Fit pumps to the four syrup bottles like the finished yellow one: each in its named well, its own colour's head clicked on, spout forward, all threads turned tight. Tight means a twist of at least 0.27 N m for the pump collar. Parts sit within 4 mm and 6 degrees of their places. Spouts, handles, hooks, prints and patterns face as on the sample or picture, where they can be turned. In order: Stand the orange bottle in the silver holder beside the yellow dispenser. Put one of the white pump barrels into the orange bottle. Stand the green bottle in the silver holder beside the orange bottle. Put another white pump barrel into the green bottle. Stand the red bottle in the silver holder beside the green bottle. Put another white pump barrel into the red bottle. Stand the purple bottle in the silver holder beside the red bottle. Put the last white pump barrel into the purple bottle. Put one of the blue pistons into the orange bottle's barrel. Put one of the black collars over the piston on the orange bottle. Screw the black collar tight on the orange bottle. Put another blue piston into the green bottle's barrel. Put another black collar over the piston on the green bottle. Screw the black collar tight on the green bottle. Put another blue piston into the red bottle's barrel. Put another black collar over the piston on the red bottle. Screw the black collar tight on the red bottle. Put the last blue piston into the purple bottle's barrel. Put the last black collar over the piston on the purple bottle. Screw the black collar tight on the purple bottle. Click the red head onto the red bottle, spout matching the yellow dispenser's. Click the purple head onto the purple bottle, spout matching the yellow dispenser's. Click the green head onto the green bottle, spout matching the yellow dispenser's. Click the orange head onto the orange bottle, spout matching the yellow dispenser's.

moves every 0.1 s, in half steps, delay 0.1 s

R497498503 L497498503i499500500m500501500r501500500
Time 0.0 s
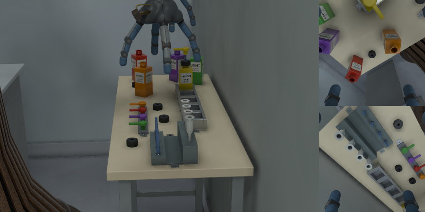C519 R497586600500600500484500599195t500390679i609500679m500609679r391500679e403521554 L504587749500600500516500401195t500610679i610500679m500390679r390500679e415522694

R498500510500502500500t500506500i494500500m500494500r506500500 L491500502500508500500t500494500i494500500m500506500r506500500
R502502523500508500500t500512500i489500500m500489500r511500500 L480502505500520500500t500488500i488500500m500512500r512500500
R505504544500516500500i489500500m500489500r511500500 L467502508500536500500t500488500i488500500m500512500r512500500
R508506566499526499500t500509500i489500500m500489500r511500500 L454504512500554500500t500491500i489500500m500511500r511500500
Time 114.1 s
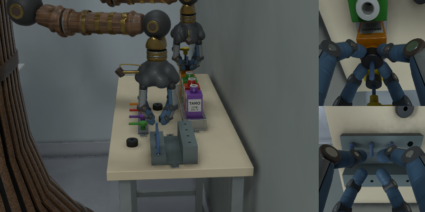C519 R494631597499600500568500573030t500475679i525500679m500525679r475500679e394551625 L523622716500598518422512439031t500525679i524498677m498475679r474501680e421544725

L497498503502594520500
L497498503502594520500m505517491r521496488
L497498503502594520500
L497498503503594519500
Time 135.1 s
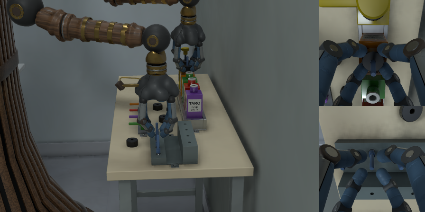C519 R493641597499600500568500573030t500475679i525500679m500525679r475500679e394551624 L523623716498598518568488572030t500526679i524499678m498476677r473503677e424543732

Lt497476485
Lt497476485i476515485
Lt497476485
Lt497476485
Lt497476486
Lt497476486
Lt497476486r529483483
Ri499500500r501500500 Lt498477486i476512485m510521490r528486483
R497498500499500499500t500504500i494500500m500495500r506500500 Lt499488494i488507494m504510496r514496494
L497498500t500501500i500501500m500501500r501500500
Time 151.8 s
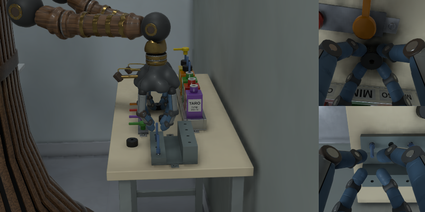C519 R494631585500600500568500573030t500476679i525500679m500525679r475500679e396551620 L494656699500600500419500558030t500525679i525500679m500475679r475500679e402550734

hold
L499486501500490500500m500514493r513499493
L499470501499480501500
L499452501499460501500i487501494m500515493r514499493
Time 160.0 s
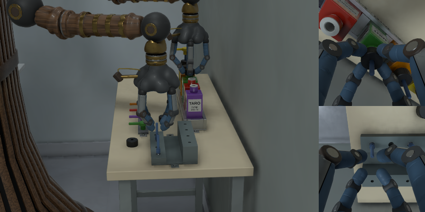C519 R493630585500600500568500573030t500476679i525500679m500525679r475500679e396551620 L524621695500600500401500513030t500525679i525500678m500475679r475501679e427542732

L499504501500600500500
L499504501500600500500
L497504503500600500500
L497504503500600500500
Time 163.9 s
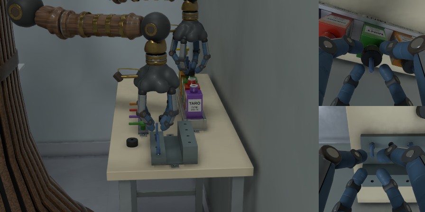C519 R493630585500600500568500573030t500476679i525500679m500525679r475500679e395551620 L524619695499600500407499536044t500532679i532500679m500468679r468500679e427542733

L497498503501402499500
L496498501500402500500
L497498500500402500500
L499498501501402499500
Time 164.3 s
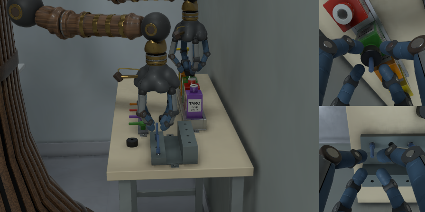C519 R493630585500600500568500573030t500476679i525500679m500525679r475500679e395551620 L524619695499600500407499463044t500532679i532500679m500468679r468500679e426542731

L497500503501402499500
L497500503500402500500
L497498503499400499500
L499500501501400499500
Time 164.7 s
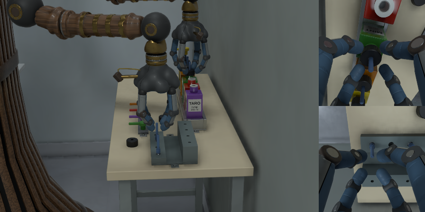C519 R494631585500600500568500573030t500476679i525500679m500525679r475500679e395551620 L524619695499600500458500409044t500532679i532500679m500468679r468500679e425542728

L496504501501402499500
L499506501500402500500
L497510503500402500500
L499508501501422499500
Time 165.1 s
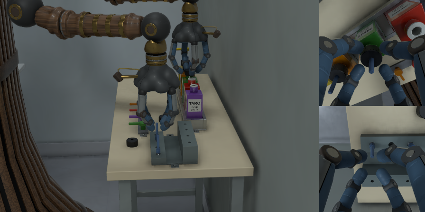C519 R493630585500600500568500573030t500476679i525500679m500525679r475500679e395551620 L524621695499600500532500405044t500532679i532500679m500468679r468500679e425543726

L497504503501460499500
L497500500
hold
hold
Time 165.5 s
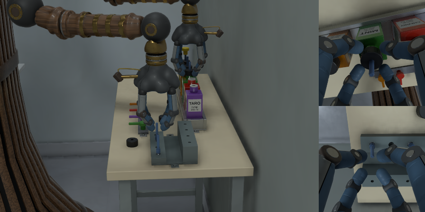C519 R494631585500600500568500573030t500476679i525500679m500525679r475500679e395551620 L524622695499600501557501418044t500532679i532500679m500468679r468500679e424542725

Lt500495500i495500500m500505500r506500500
hold
Li495500500m500505500
Lt500495500i494500500m500506500r506500500
Lt500501500i499500500m500505500r506500500
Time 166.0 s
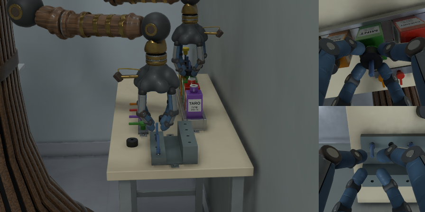C519 R494631585500600500568500573030t500476679i525500679m500525679r475500679e395551620 L524622695499600501556501417035t500527679i529500679m500472679r473500679e424542725

Lt500501500m500506500r506500500
Lt500496498i494501497m500505497r505500497
Lt500491496i487500494m500511494r511500493
Lt500487494i481500491m500516491r516500490
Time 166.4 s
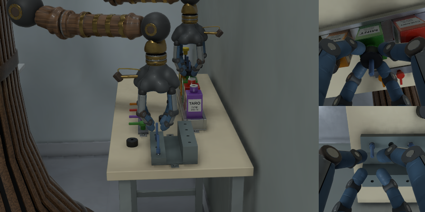C519 R493631585500600500568500573030t500476679i525500679m500525679r475500679e395551620 L524622695499600501556501417032t500527679i528500679m500475679r476500679e424542725

Lt500490496i485500493m500513493r513500493
L497498503499518499500
L497498503499556499500
L497498503499584501500r513499494
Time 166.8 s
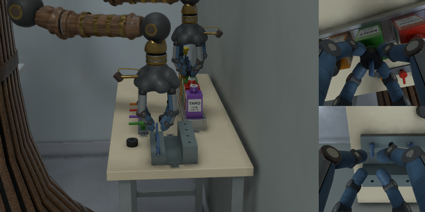C519 R494631585500600500568500573030t500476679i525500679m500525679r475500679e395551620 L524622695500600500546500411030t500526679i527499679m500476679r476501679e424543725

L499498501499594501500t500490495i484501492m500515492r515499492
L499498501500596500500t500488494i482501491m500517491r517499491
L499498501500596500500i481501491m501518491r518499491
L499498501500596500500
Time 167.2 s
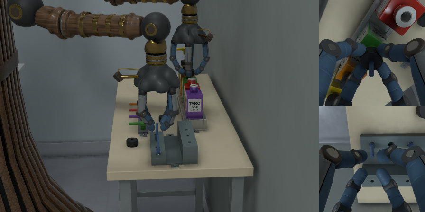C519 R494631585500600500568500573030t500476679i525500679m500525679r475500679e395551620 L524622695500600500468500405030t500525679i526499679m500475679r476500679e425543728

L499498501500596500500t500488494
L499498501499594501500
L499498501499594501500
L497498500500596500500
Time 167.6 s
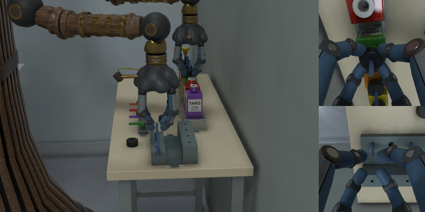C519 R493630585500600500568500573030t500476679i525500679m500525679r475500679e395551620 L524622695499600500418500443030t500525679i526499679m500476679r476500679e426542729

L496498501500596500500
L497498503499594501500
L497498503499594501500
L499498501500596500500e512496516
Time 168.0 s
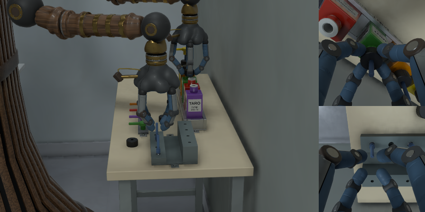C519 R494631585500600500568500573030t500476679i525500679m500525679r475500679e395551620 L524622695499600500401499512030t500525679i526499679m500476679r476500679e426542731

L497498500500596500500
L497498503499596501500
L496498501499598501500m501517491r518498490
L496498501500600500500
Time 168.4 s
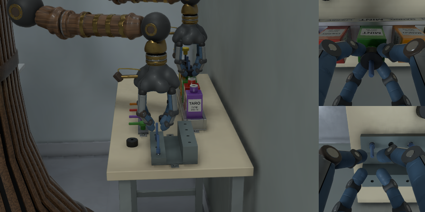C519 R494631585500600500568500573030t500476679i525500679m500525679r475500679e395551620 L524622695499600500442499581030t500525679i526499679m500476679r476500679e428542735

L499498501500600500500
L499498501499600501500i481501490r517498491
L499498501499600501500
L497498503500600500500
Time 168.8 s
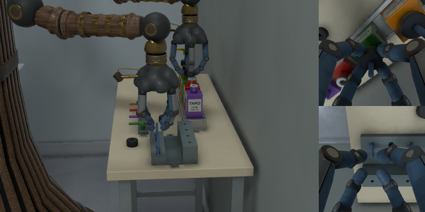C519 R493631585500600500568500573030t500476679i525500679m500525679r475500679e395551620 L524622695499600500505500600030t500525679i526499679m500475679r477500679e429542737

L497498503500600500500
L497498503500598500500
L497498503499598501500
L496498501499600501500t499487494i481500490m501517492r516498492
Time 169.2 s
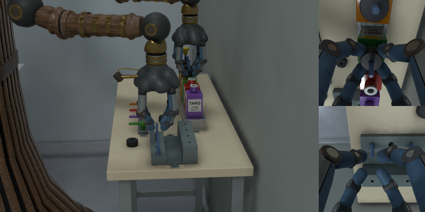C519 R493631585500600500568500573030t500476679i525500679m500525679r475500679e395551620 L524622695499600500579500562030t500525679i526499679m500475679r477500679e430541740

L497498503499600499500
L499498501499580499500
L499498501500540500500
hold
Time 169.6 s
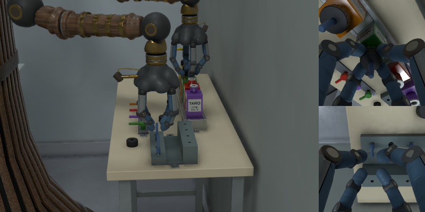C519 R493631585500600500568500573030t500476679i525500679m500525679r475500679e395551620 L524622695500600500599500512030t500525679i526499679m500475679r476499679e431541742

L497498503500502500500
hold
Lt499490495i483501492m501515493r514497493
Lt500494497i490501495m501508496r508499496
L497496503t500499500i499500500m500501500r501500500
Lt500501500i501500500m500499500r499500500
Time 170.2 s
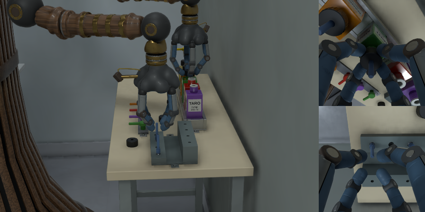C519 R494631585500600500568500573030t500476679i525500679m500525679r475500679e395551620 L524622695500600500600500510030t500525679i526499679m500475679r476499679e431540743

L499496501t500502500i501500500m500499500r499500500
L499494501t500502499i502500499m500498499r498500499
Lt500502499i502500499m500498499r498500499
L497494503500480500500t500505499i505500499m500495499r493500499
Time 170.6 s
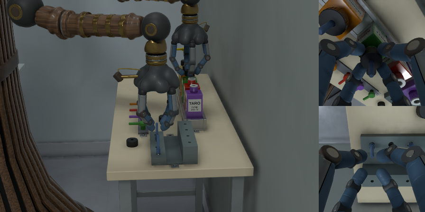C519 R494631585500600500568500573030t500476679i525500679m500525679r475500679e395551620 L524622695500600500600500510035t500528679i528499679m499472679r473500679e431540743

L496492501500440500500t500504500i503501500
L497492500500412500500r496500500
L499492501500404500500
L499492501500402500500
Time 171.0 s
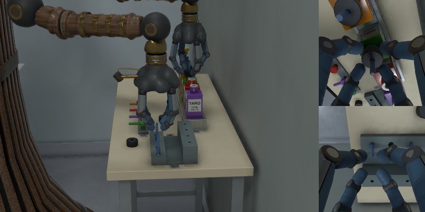C519 R493630585500600500568500573030t500476679i525500679m500525679r475500679e395551620 L524621695499600500588500547044t500532678i532499679m499468678r468500679e430541741

L497494500500402500500m501500500
L497498500500402500500
L497500503501402499500
L499498501501402499500
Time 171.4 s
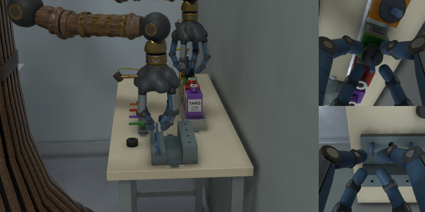C519 R494631585500600500568500573030t500476679i525500679m500525679r475500679e395551620 L524620695500600500523500597044t500532678i532500679m500468679r468500679e428542737

L499498501500402500500
L499498501500402500500
L497498500500402500500
L496498501500402500500
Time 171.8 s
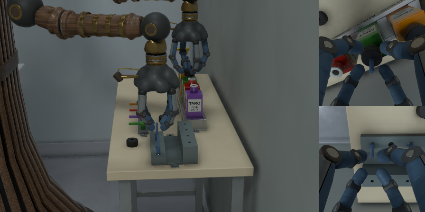C519 R493630585500600500568500573030t500476679i525500679m500525679r475500679e395551620 L524620695500600500459500591044t500532678i532500679m500468679r468500679e427542735

L497498503500402500500
L499498501500402500500
L499500501500402500500
L497500503500402500500
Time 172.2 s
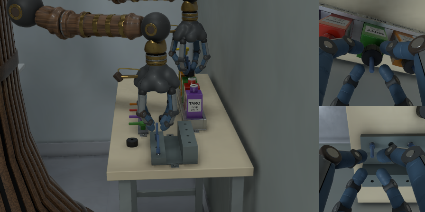C519 R493630585500600500568500573030t500476679i525500679m500525679r475500679e395551620 L524620695500600500408500538044t500532678i532500679m500468679r468500679e427542733

L497498503500402500500
L499498501500402500500
L499498501500402500500
L499498501500402500500
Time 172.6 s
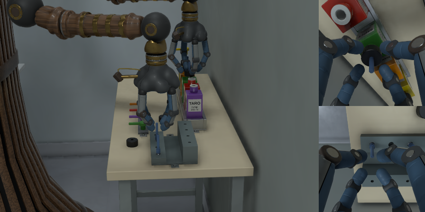C519 R494631585500600500568500573030t500476679i525500679m500525679r475500679e395551620 L524620695499600500407499464044t500532678i532500679m500468679r468500679e426543730

L497498503501402499500
L497498503501402499500
L497498500500402500500
L499502501500402500500
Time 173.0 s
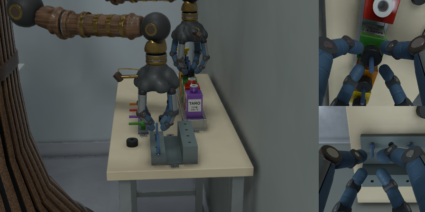C519 R494631585500600500568500573030t500476679i525500679m500525679r475500679e395551620 L524620695500600500465500406044t500532678i532500679m500468679r468500679e425543727

L499504501500402500500
L496508501500402500500
L497510503501404499500
L497506503501436499500
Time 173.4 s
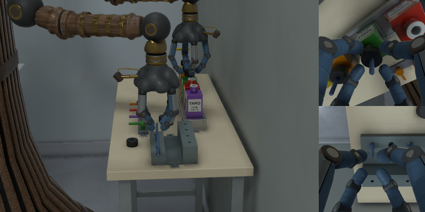C519 R494631585500600500568500573030t500476679i525500679m500525679r475500679e395551620 L524621695499600500530500404044t500532678i532500679m500468679r468500679e424543726

L499500501499476499500
hold
L497500503500500500500
hold
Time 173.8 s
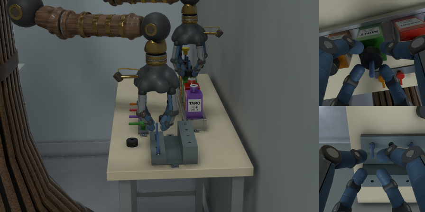C519 R493631585500600500568500573030t500476679i525500679m500525679r475500679e395551620 L524622695500600500556500417044t500532678i532500679m500468679r468500679e424543725

Lt500499500i498500500m500501500r501500500
Lt500496500i495500500m500504500r505500500
hold
Lt500496500i495500500m500504500r505500500
Lt500496500i495500500m500505500r505500500
Lt500496500i495500500r505500500
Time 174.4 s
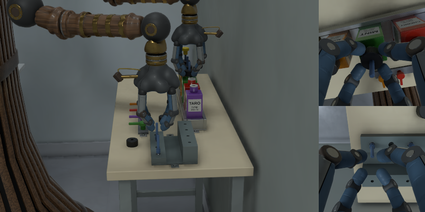C519 R494631585500600500568500573030t500476679i525500679m500525679r475500679e395551620 L524622695500600500556500417037t500528678i528500679m500471679r472500679e424543725

Lt500501500i500500499m500505500r505500500
Lt500499499i496501498m500502499r503500498
Lt500494497i489501495m500509496r509500495
Lt500490496i485500493m500512494r512500493
L499498501500504500500
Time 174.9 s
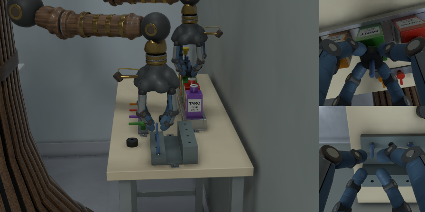C519 R493631585500600500568500573030t500476679i525500679m500525679r475500679e395551620 L524622695500600500556500417032t500526678i526500679m500475679r475500679e424543725

L499498501500534500500r512500494
L499498501500570500500
L497498503499590499500t500492496i486501493m500512494r513500494
L497498503499594499500t500491495i484501492m500514493r515500493
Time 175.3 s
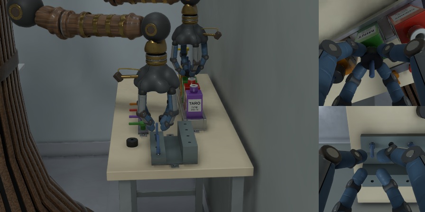C519 R494631585500600500568500573030t500476679i525500679m500525679r475500679e395551620 L524622695500600500523500403031t500525678i525499679m500475679r475500678e424543726

L497498503500596500500t500489494i481501490m500516491r517500491
L499498501500596500500i481501491
L497498500500594500500
L499498501500594500500i482501491m501516492
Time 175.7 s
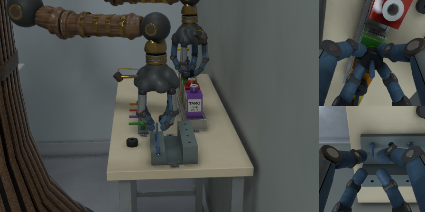C519 R494631585500600500568500573030t500476679i525500679m500525679r475500679e395551620 L524622695500600500453500412030t500525678i525499679m500475678r475500678e425543728

L497498503500596500500
L497498503499596501500
L496498501499594501500
L499498501500594500500e512496516
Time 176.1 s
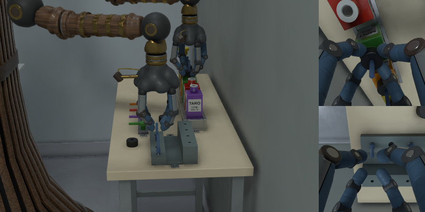C519 R494631585500600500568500573030t500476679i525500679m500525679r475500679e395551620 L524622695500600500403500474030t500525678i525499679m500475678r475500678e426543730

L497498503500596500500
L497498503500596500500
L496498501500598500500
L499498501500600500500
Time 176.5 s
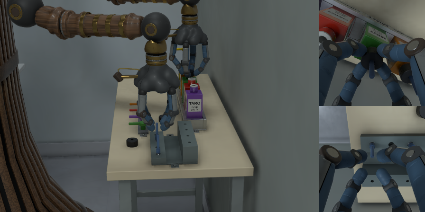C519 R494631585500600500568500573030t500476679i525500679m500525679r475500679e395551620 L524623695500600500407500537030t500525678i525499679m500475678r475500678e426543733

L499498501500600500500
L497498503500598500500
L497498503500598500500
L497498503499600501500
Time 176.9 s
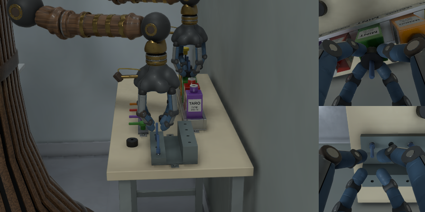C519 R494631585500600500568500573030t500476679i525500679m500525679r475500679e395551620 L524623695500600500458500591030t500525678i525499679m500475678r475500678e427542735

L499498501499600501500
L499498501500600500500
L497498503499600499500
L497498503499600499500
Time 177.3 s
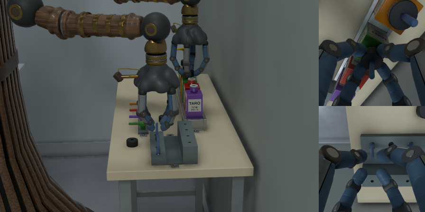C519 R494631585500600500568500573030t500476679i525500679m500525679r475500679e395551620 L524623695500600500533500594030t500525678i525499679m500475678r475500678e429542738

L496498501500600500500
L496498501500598500500
L499498501500598500500
L499498501500596500500
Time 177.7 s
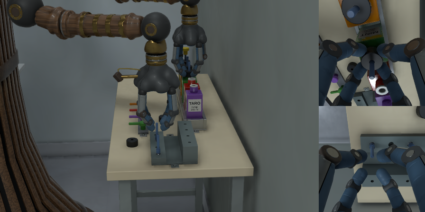C519 R494631585500600500568500573030t500476679i525500679m500525679r475500679e395551620 L524623695500600500589500546030t500525678i525500679m500475678r475500678e430541741

L497496503500562500500
L497496503499522499500
Lt500491496i484502492m502513493r514500493
Lt500493497i487502494m502511495r512500495
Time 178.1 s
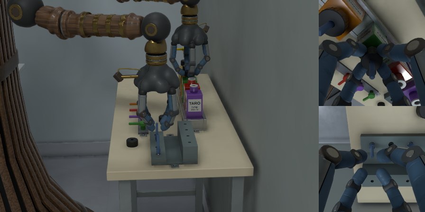C519 R494631585500600500568500573030t500476679i525500679m500525679r475500679e395551620 L524623695500600500600500510030t500525678i525500679m500475678r475500678e431541743

hold
Lt500491496i485502493m501512494r513500494
Lt500492496i487501494m501511495r512500494
L497496503
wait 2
L497494500t500493497i489501495m501509496r510500496
Lt500497499i496500498m500503498r504500498
L499494501t500501500i501500500m500499500r499500500
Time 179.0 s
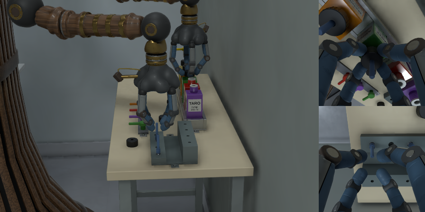C519 R494631585500600500568500573030t500476679i525500679m500525679r475500679e395551620 L524623695500600500599500510031t500526679i526500679m500475679r475500679e431541743

L499492501t500501500i501500500m500499500r499500500
Lt500502500i502500500m500499500r498500500
L497492503500494500500t500502499i502500499m500498499r498500499
L497492503500458500500t500504499i504500499m500496499r496500499
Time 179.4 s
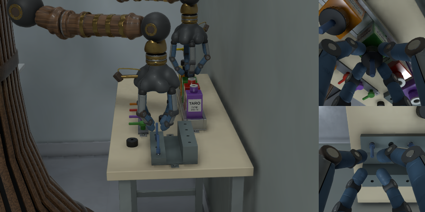C519 R493630585500600500568500573030t500476679i525500679m500525679r475500679e395551620 L524622695500600500599500511035t500528679i528500680m500473679r473500679e431541743

L499494501500420500500t500503500m500496500
L497494500500402500500i504500500r497500500
L497492500500400500500
L497494503500400500500i501500500m500498500
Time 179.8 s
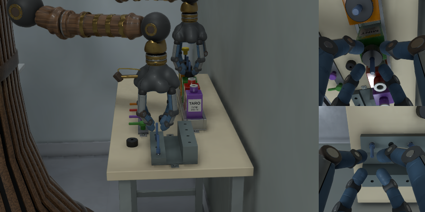C519 R494631585500600500568500573030t500476679i525500679m500525679r475500679e395551620 L524620695500600500576500565042t500532679i532500679m500470678r469500678e430541740

L497498503499402501500
L497498500500404500500
L499498501501404501500
L499498501501404501500
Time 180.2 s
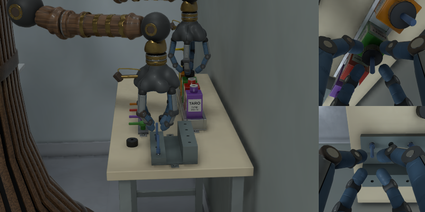C519 R493630585500600500568500573030t500476679i525500679m500525679r475500679e395551620 L524620695500600500511500599044t500532679i532500679m500468678r469500679e428542737

L499498501500404500500
L497498500500404500500
L499498501500404500500
L497500503500406500500
